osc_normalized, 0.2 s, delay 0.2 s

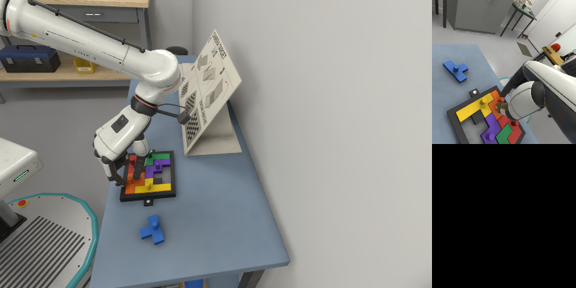R 554 176 840, 0 -1 -100, -48 -88 1, 6, tips 22 47 176, 22 85 178, 9 64 89, -14 61 80, -32 59 72. Base. Camera 887 -137 1352, -22 71 -67, 93 36 7

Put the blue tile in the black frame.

[0.000, -0.002, 0.037, 0.000, 0.000, 0.000, 0.91, 0.000, 0.000, 0.000, 0.000, 0.000, 0.000, -0.003, -0.002, 0.016, -0.004, 0.002, 0.012, 0.002, -0.002, 0.014, 0.000, 0.000, 0.000]
